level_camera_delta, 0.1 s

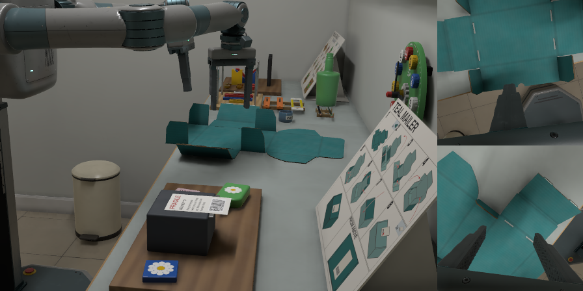R 43 350 1523, 0 100 2, -96 1 -28, 90. L -93 341 1720, 14 99 -3, -24 1 -97, 0. Base. Camera 1332, 1 30 95, 100 -3 0

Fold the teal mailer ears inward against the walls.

R520495505499541501500 L461516449498500495500 B500500500
